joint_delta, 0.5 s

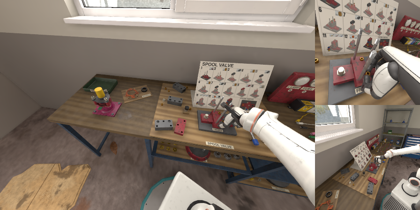R joints -6 -16 136 -6 23 20, 528 91 65, 7 26 -96, 97 -23 1, 3, tips 24 49 154, 26 82 157, 9 64 89, -15 61 79, -31 60 72. Torso joints 390. Base. Camera 6 203 607, 56 40 -73, 58 -82 0

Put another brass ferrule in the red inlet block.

R501488490496525491497t502516493i503485492m500497511r500497509l501497508 B500500500
